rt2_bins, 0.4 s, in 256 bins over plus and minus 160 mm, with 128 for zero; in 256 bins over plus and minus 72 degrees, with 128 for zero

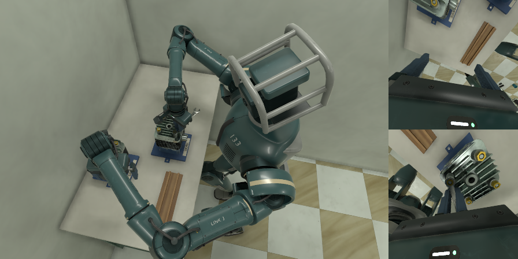R 310 -113 194, -2 -4 -100, 75 -66 1, 12. L 510 132 277, 1 0 -100, -100 1 -1, 110. Base. Camera 271 432 1016, -3 -54 -84, -100 3 1

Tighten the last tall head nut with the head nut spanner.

0 128 128 127 128 128 128 255 128 128 128 128 128 128 0 128 128 128
